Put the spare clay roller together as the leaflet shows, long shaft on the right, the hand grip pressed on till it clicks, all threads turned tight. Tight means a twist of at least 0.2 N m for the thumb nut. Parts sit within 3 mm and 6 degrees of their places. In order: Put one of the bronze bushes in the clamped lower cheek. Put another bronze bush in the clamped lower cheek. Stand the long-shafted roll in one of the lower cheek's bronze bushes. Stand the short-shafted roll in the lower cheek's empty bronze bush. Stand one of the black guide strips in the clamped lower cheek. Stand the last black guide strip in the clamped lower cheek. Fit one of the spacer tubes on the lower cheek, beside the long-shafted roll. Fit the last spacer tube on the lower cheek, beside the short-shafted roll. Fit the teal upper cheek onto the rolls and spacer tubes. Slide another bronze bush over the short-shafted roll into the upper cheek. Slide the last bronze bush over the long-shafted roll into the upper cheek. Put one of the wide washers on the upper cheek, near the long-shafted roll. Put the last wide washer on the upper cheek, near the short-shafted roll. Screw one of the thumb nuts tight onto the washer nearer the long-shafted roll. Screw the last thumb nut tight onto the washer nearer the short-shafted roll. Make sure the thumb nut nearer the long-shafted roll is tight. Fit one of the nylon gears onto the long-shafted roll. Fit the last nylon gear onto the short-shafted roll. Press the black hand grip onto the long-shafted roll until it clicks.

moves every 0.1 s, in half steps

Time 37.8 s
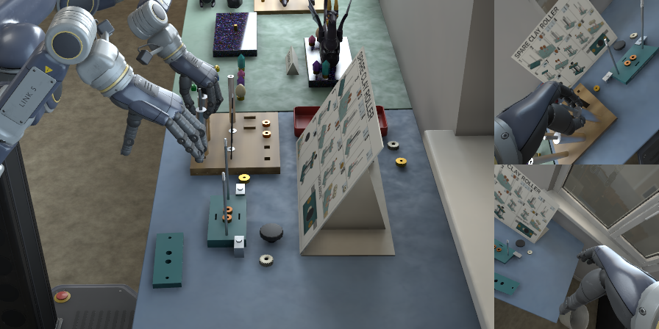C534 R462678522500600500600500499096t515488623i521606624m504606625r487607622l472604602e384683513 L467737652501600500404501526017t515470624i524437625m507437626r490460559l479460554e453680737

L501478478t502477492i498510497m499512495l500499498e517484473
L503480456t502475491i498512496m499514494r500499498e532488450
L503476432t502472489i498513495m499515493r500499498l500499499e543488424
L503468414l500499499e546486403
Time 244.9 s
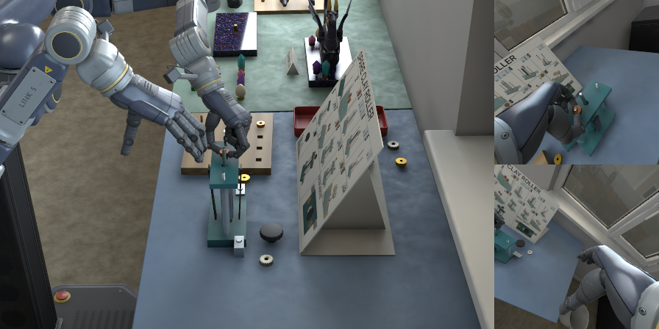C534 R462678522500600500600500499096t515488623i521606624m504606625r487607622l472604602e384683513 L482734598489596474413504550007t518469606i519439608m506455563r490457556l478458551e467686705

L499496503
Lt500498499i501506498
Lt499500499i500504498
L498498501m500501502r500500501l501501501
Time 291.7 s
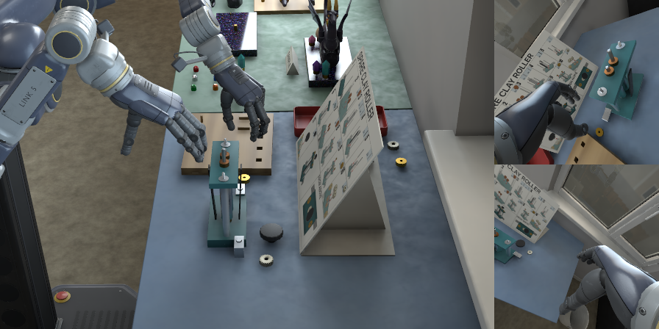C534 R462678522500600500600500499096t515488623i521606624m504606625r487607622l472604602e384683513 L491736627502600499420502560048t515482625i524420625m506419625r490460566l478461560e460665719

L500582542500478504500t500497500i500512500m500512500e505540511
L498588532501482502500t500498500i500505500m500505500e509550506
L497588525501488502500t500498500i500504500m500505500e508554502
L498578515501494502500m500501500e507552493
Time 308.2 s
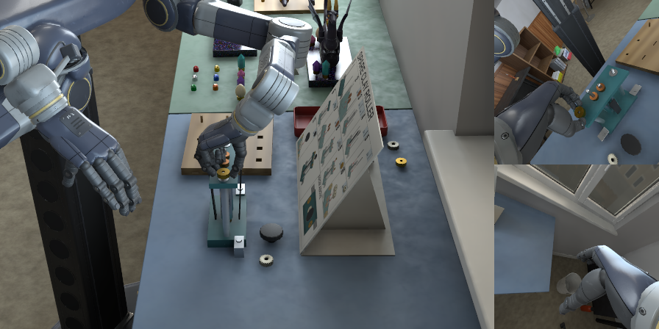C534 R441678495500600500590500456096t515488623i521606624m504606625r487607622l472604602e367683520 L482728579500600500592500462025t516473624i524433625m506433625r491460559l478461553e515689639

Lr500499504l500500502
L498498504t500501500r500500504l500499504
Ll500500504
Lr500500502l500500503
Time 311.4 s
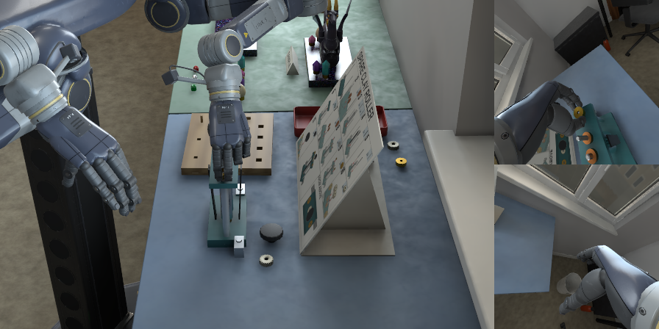C534 R441678495500600500590500456096t515488623i521606624m504606625r487607622l472604602e367683520 L482729579501600501496499600018t517470624i523437625m506436625r490460561l479461555e526673669

L501498502497580502500r500499497l500500498
L501498502497580502500r500499497l500500498
L501498502498582501500e500570493
L503498501500584500500r500499498l500499498e493586466
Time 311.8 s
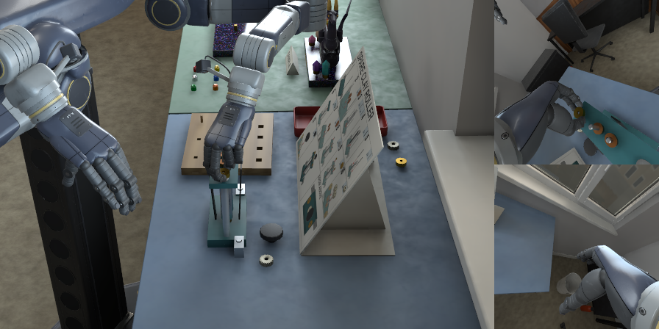C534 R441678495500600500590500456096t515488623i521606624m504606625r487607622l472604602e367683520 L482729580501600500554500584018t516470624i523437625m506436625r490460558l479460553e527684672

L503498501501592502500
L500498500501600502500
L500498500498606501500r500499499l500499499
L500498500499610503500t498489497i499506499m500507498e473482406
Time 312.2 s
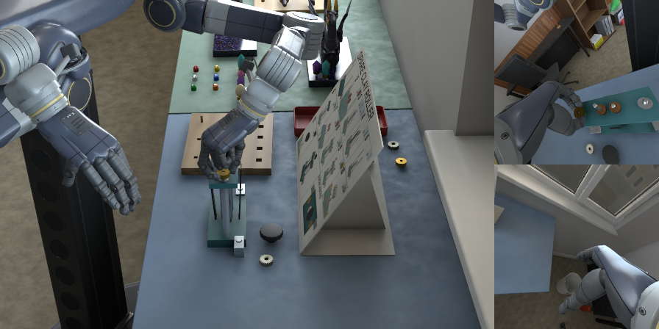C534 R441678495500600500590500456096t515488623i521606624m504606625r487607622l472604602e367683520 L482729580500600500597500524018t516470624i523437625m506436625r490458556l478459552e523694658

L500498500501612502500t499496499i500502499m500503499
L500498500500602500500t500501500i500499500m500499500r500501501l500501501e459474406
L498498501500528500500t500502500i500498500m500498500
L498498501500442500500t499502500i500498500m500498500e523506549
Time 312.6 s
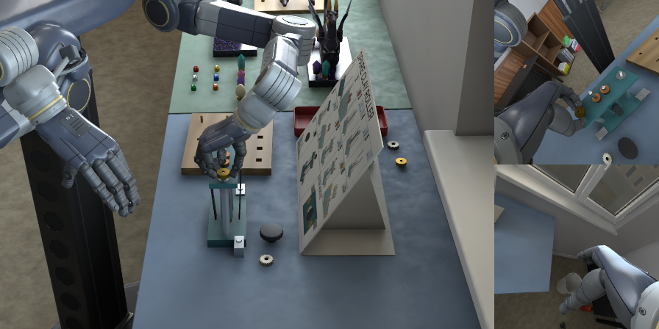C534 R441678494500600500590500456096t515488623i521606624m504606625r487607622l472604602e367683520 L482729579501600500599499484023t516472624i524434625m506435625r490459557l478460552e518690643

L499498506498400501500
L500498507499392503500e534508597
L498498504499392503500
L497498502500394500500
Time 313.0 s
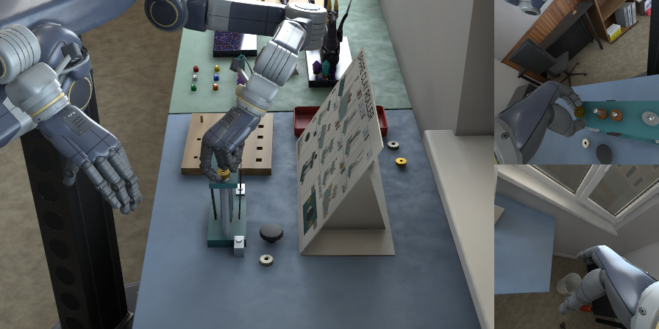C534 R441678495500600500590500456096t515488623i521606624m504606625r487607622l472604602e367683520 L482729580500600500580500561024t516473624i524433625m506433625r490459557l478460552e525691663

L496498500500402500500e514452564
L497498502498412501500t500501500r500500502l501500501
L499498503498418501500m500499500e502434527
L498500504499422503500r500500503l501501502e498446504
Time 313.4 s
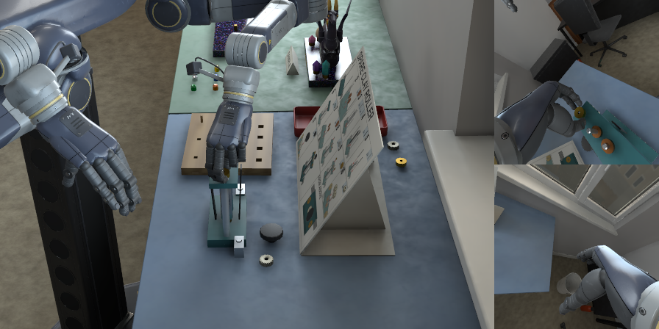C534 R441678495500600500590500456096t515488623i521606624m504606625r487607622l472604602e367683520 L482729579501600500526500597025t516473624i524433625m506433625r490459559l478460553e527679673

L498500504501424502500r500500503l501502503e498476485
L498500501500422500500i500499500r500500504
L498498501500414500500r500500504l500500502
L498498501500408500500t499501500l500500502
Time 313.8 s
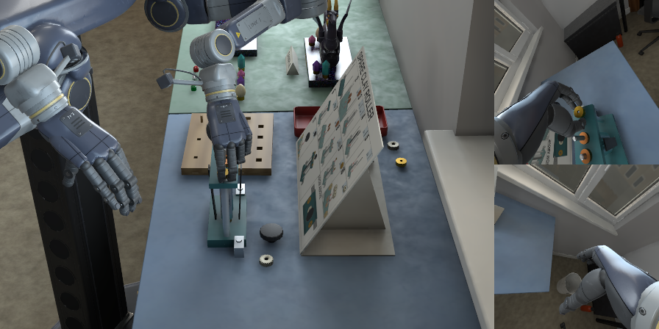C534 R441678495500600500590500456096t515488623i521606624m504606625r487607622l472604602e367683520 L482729580500600500465500594026t516473624i524433625m506432625r491460564l479461557e525673666

L500498500500402500500r500500502
L500498500500394500500t500499500i500502500m500503500r500500502l500500503e462484392
L498498501500390500500t500496500i500504500m500505500e451488389
L498500504501396497500e447488401
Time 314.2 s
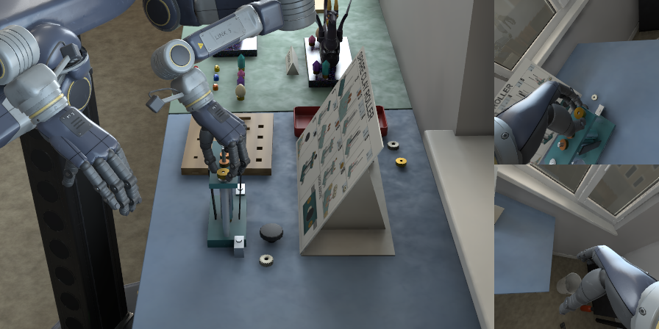C534 R441678495500600500590500456096t515488623i521606624m504606625r487607622l472604602e367683520 L482729579499600499409500541022t515472624i524435625m506435626r491460566l479461560e518670645

L498500504502464499500t500499500i500501500m500501500
L499500503502550499500t501495499i499501500m500503499l500499499e522488543
L501500506501598502500t502489497i499504499m500506497r500500497l501500498
L500500507501608502500t501484495i499506498m500508496l501500497e547510607
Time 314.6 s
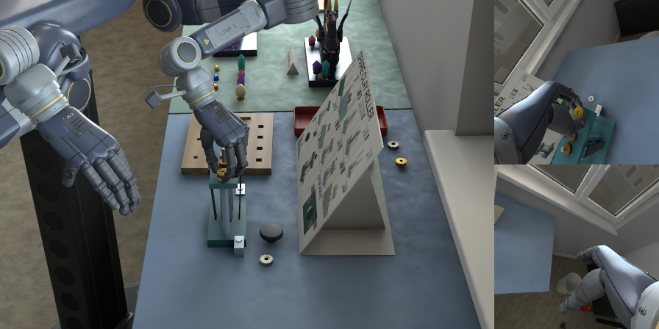C534 R441678495500600500590500456096t515488623i521606624m504606625r487607622l472604602e367683520 L482729579500600500431500572019t517470624i523436625m506436625r491460564l479461558e519669650

L500498504500602500500i499506498r500500497l501500497
L499498503500594500500t498486496i499508498m500509497r499500497e527524589
L499498503498588501500l500500498
L499498503498584501500r500500497l500500498
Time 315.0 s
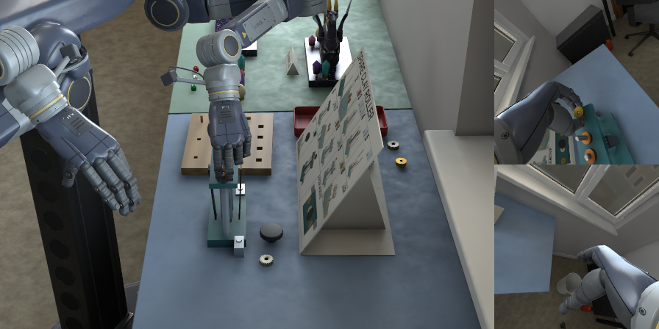C534 R441678495500600500590500456096t515488623i521606624m504606625r487607622l472604602e367683520 L482729580501600500493500600018t516469624i524437625m506437625r490460561l479461555e526673669

L501498502498580501500l500499498
L501498502499580503500r500499497l501499498
L500498500499580503500
L500496500499582503500r500499498l500499498e495580473
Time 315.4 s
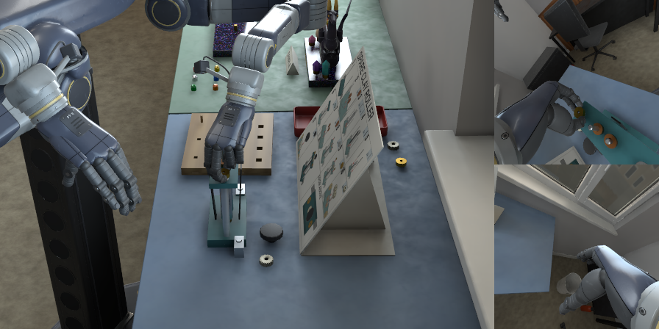C534 R441678495500600500590500456096t515488623i521606624m504606625r487607622l472604602e367683520 L482729579501600500551500586018t516470624i524437625m506437625r490459558l479460553e527683673

L500498500501590502500
L500498500501600502500
L500498500500606500500t498485496m500508497r499499499l500499499
L498498501501608502500t498487496i499506498m500507497e473492406
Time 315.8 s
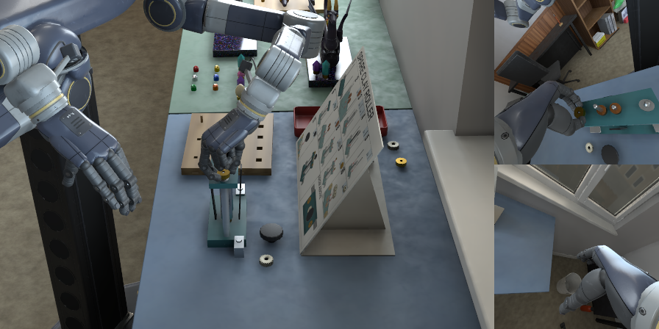C534 R441678495500600500590500456096t515488623i521606624m504606625r487607622l472604602e367683520 L482729579501600500596499527018t516470624i524437625m506437625r490458557l478459551e523694659

L498498501501610502500t499494498i500503499m500503499r500500499e466470399
L498498501501610502500t500501500i500499500m499500500r501501501l500501501
L498496501501578502500t500502500i500498500m500499500
L498496501501532502500t500503500i500497500m500497500
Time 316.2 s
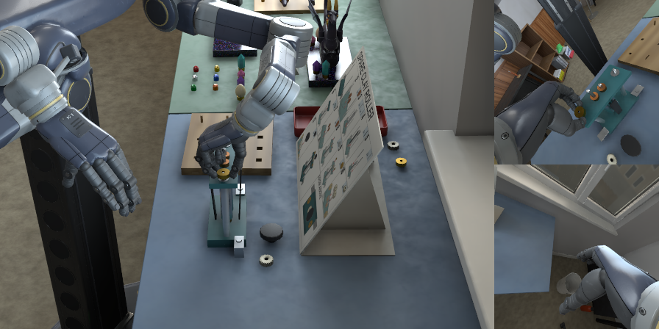C534 R441678495500600500590500456096t515488623i521606624m504606625r487607622l472604602e367683520 L482729579500600500593500463022t517472624i524434625m506435626r491459557l478459552e516689640

L498498504500508500500
hold
L498500504500498500500t499501500m500499500r500500502l501500501
L499500503500466500500m500499500r499500504l500500503e516500526
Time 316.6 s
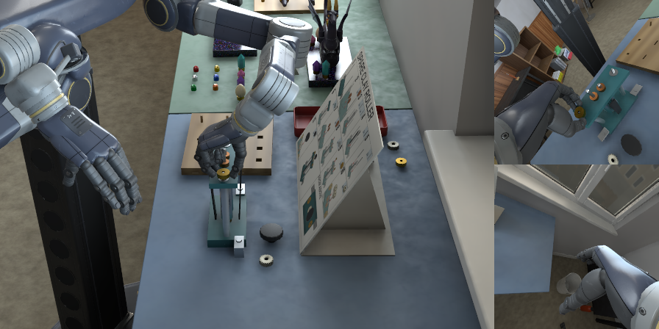C534 R441678495500600500590500456096t515488623i521606624m504606625r487607622l472604602e367683520 L482729579500600500594500465026t516473624i524433625m506433626r491459559l479459553e515689639

L499500503500422500500r499501503l500501503
L501498506500396500500l501503503e540520593
L500496507500390500500r500500502l501502503e536512600
L499498506500392500500r500500502
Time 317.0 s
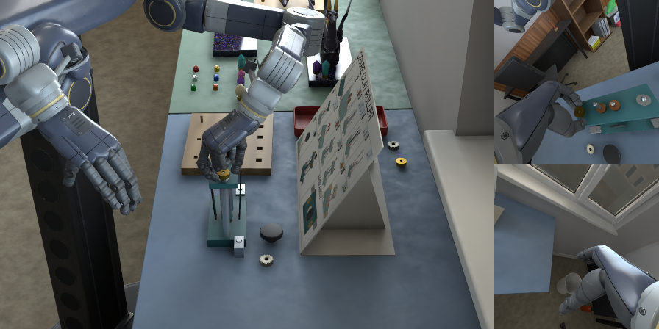C534 R441678495500600500590500456096t515488623i521606624m504606625r487607622l472604602e367683520 L482729580501600501592499540026t516474624i524433625m506432626r490460562l479462557e523692657

L497498502498394501500r500500502e520484582
L496498500498400501500r500500502l500500501e516452572
L498498504498410501500r500500502l500500501
L499498503498418501500r500500502l500500501
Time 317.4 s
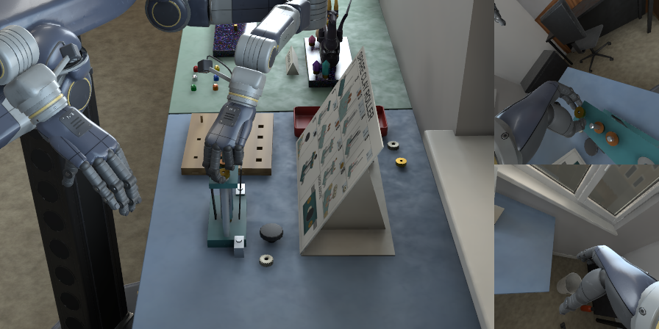C534 R441678495500600500590500456096t515488623i521606624m504606625r487607622l472604602e367683520 L482729579501600500542500591026t516474624i524433625m506432626r490460565l479462558e527683672

L498500504499422503500r500500502l500499501
L498500504501422502500e498466489
L498500501500422500500
L498498501500418500500
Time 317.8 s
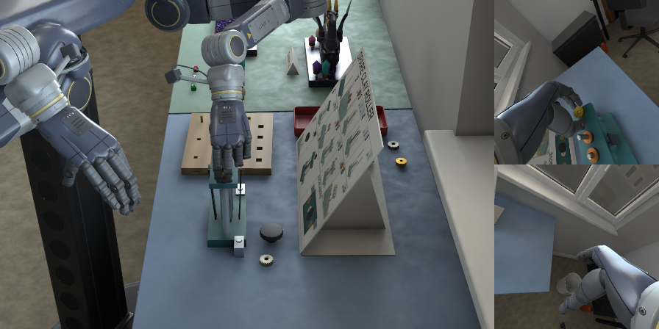C534 R441678495500600500590500456096t515488623i521606624m504606625r487607622l472604602e367683520 L482729580500600500485500599026t516474624i524433625m506432626r490460566l478461559e526675670

L498498501500410500500
L500498500500402500500
L498498501500396500500m500501499e462482392
L499498503499390498500t499496500i500505500m500505499
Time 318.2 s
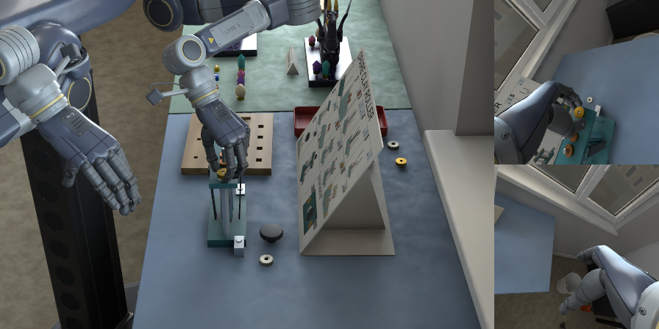C534 R441678495500600500590500456096t515488623i521606624m504606625r487607622l472604602e367683520 L482729579499600499422500562026t516474624i524433625m506433625r490460566l478461559e521670652

L499498503502390499500m500505500e446488397
L499500503502448499500
L499500503502536499500t501496499i499500499m500500499r500500499e512488528
L499502506501592502500t502490498i499503499m500503498r500500497l501500498
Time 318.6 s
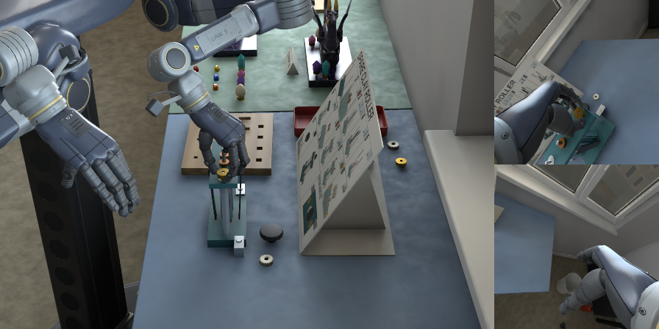C534 R441678495500600500590500456096t515488623i521606624m504606625r487607622l472604602e367683520 L482729579500600500415500553021t516472624i524436625m506436625r490460566l478461559e516668643

L500500507501608502500t502484495i499506498m500506497e547504607
L500498504500604500500r500500497l501500497
L499498503498596501500t499486496i499509498m500508498r500500497e528522595
L499500503498590501500t498487496m500508497r500500497l500500498
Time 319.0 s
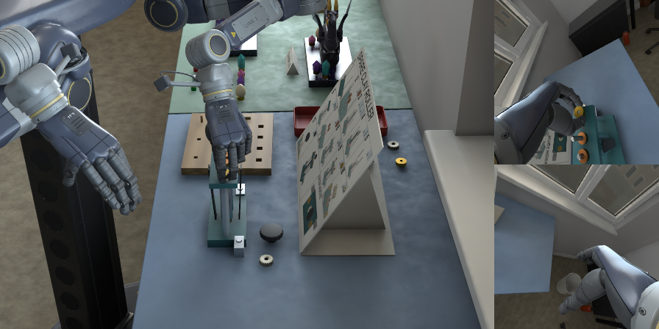C534 R441678495500600500590500456096t515488623i521606624m504606625r487607622l472604602e367683520 L482729580500600500475500597018t517469624i524436625m506436625r490460562l479461556e524671665

L499498503498584501500r500500497l500500498
L499498503499580503500t498486496r500500497l500499498
L501498502499580503500
L500498500498580501500r500499498l500499498
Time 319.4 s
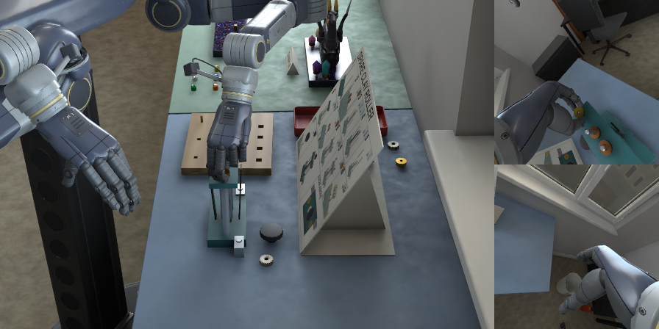C534 R441678495500600500590500456096t515488623i521606624m504606625r487607622l472604602e367683520 L482729580500600500535500594018t516470624i524437625m506437625r490460559l479460553e527680673

L500498500498580501500e496578474
L501498502500588500500e490580452
L501498502500598500500i498507498r500499499l500499499
L498498501500606500500
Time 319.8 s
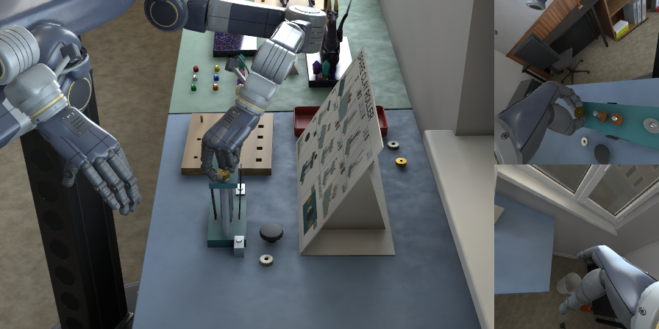C534 R441678495500600500590500456096t515488623i521606624m504606625r487607622l472604602e367683520 L482729579500600500587500550018t516470624i524437625m506437625r490459557l478459552e525694665

L498500501500608500500e476488407
L498500501500610500500t499493498i500504499m500503499e469466399
L498498501500610500500t500499500i501500500m500500501l500501500
Lt500501500i500498500m500498500
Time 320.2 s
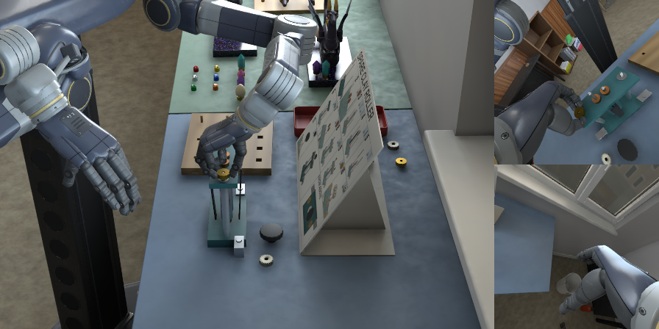C534 R441678495500600500590500456096t515488623i521606624m504606625r487607622l472604602e367683520 L482729579499600500597500474020t517471624i525436626m506436625r490459557l478459552e518690644

L499498503502472499500t500502500i500497500m500497500e510502520
L500498504502410499500t499502500
L500498507500392500500e536512597
L499498506500392500500i500498500r500501502l501500501
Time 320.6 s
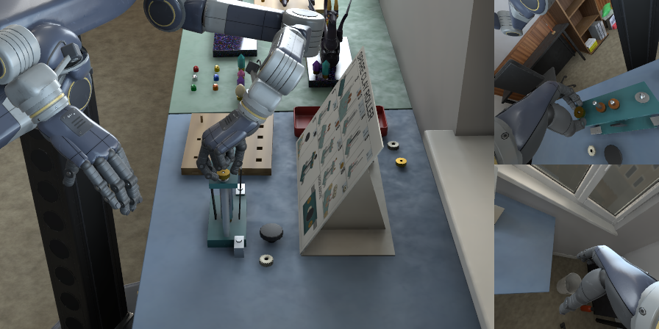C534 R441678495500600500590500456096t515488623i521606624m504606625r487607622l472604602e367683520 L482729580500600500593500536025t516473624i524434626m506433625r490459557l478459552e523692656

L498498501500392500500r500502503l500500503e521488583
L497500499498398501500r500502503e515458571
L497500502498410501500r500500502l500500503
L499500506500418500500t499501500i499500500m500499500r500500502l500500503e505438535
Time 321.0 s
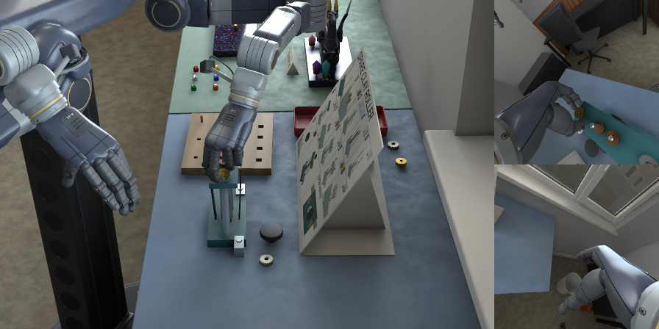C534 R441678495500600500590500456096t515488623i521606624m504606625r487607622l472604602e367683520 L482729579500600500546500589026t516473624i524432626m506433625r491460561l478460555e527685672

L498498504500420500500r500500502l500500502
L498498504500422500500r500500502l500500502e499464494
L497500502500424500500r499499504l501501503e497488472
L498500501500418500500
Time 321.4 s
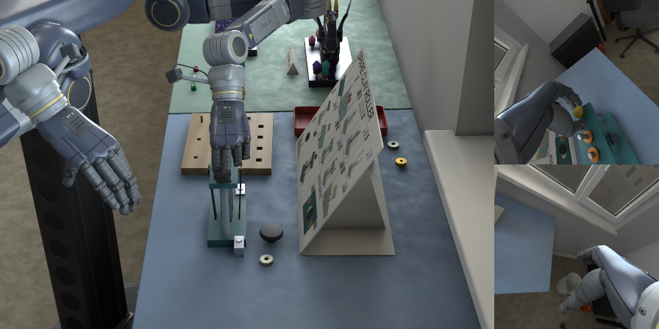C534 R441678495500600500590500456096t515488623i521606624m504606625r487607622l472604602e367683520 L482729580500600501488499599027t515474624i523432626m506432625r490460564l478460559e526676671

L500498500500410500500r500500502
L500498500500404500500r500500501e477472413
L498498501499398498500
L501498502499392498500t500495500i500506500m500505500e454488390
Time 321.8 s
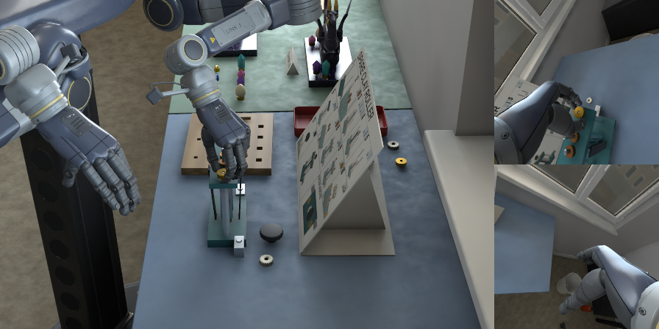C534 R441678495500600500590500456096t515488623i521606624m504606625r487607622l472604602e367683520 L482729579500600500425500566027t515474624i523432626m506432625r490460566l479461560e521671653

L499498503500388500500e444486394
L498498504502430499500t500499500i500501500m500500499
L499498503502518499500t501495498i500501499m500500499r500500499e507488515
L500502504501584502500t501489497i499504498m500504498r500500497l500500497
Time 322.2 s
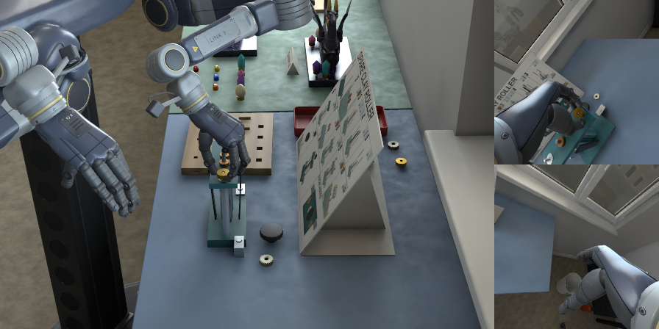C534 R441678495500600500590500456096t515488623i521606624m504606625r487607622l472604602e367683520 L482729579500600500413500549021t516471624i524436625m506434625r490460565l479461559e516668642

L502500508500606500500t501486496i499506498m500506498e548504604
L501498506500606500500t500485495i499506498m500506498r500500497l501500497e540510607
L502500503500598500500t498486496r500500497l501499498
L502500503500592500500t497486496i499508498m499507498l501499498e521530581
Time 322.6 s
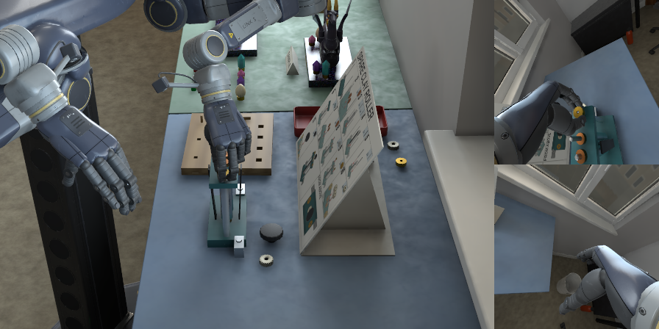C534 R441678495500600500590500456096t515488623i521606624m504606625r487607622l472604602e367683520 L482729580500600501471499596018t518469624i523437625m506435624r490460561l479460556e524671663

L502498503498586501500r500500497l500500498
L504498502498582501500l500500498
L503498501498580501500r500499497l500500498
L503498501498580501500
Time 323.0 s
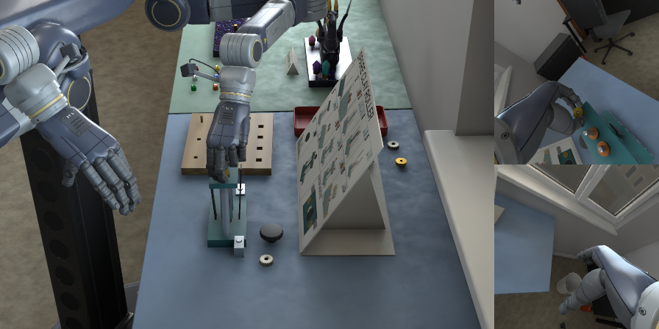C534 R441678495500600500590500456096t515488623i521606624m504606625r487607622l472604602e367683520 L482729580501600501532499595018t517469624i523437625m506435625r490460558l479460553e527679673

L503498501498580501500r500499498l500499498e497574480
L502498499498586501500e491582459
L502498499499596503500
L502500499501604502500t497486495r500498499l500499499
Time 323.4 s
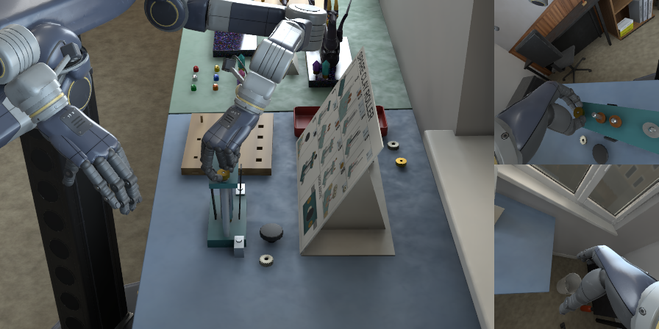C534 R441678495500600500590500456096t515488623i521606624m504606625r487607622l472604602e367683520 L482729580500600500584500554018t517469624i524437625m506435625r490459557l478459551e525693666

L502498499500610500500e476498407
L501498497498612501500t498492498i499504499m500504499r500499500e470474401
L499498498499610503500t500499500i500501500m500501500r500501501l500501501
L499498498499594503500t500501500i500499500m500499500e459476415
